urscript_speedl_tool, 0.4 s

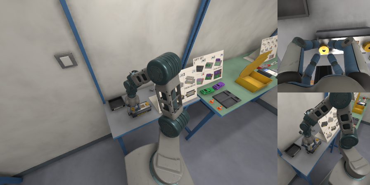R -47 690 460, 0 100 0, 91 0 -41, 38, tips 0 -28 158, 29 0 158, 0 29 158, -29 0 158. Base. Camera 761, 0 74 67, 100 0 0

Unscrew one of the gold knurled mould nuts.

speedl(in_tool([0.000, 0.000, 0.006, 0.00, 0.00, -0.02]), a=5)
rq_move(209)
set_thumb([0.000, 0.013, 0.000])
set_index([-0.012, 0.000, 0.000])
set_middle([0.000, -0.012, 0.000])
set_ring([0.012, 0.000, 0.000])
set_base([0.000, 0.000, 0.000])
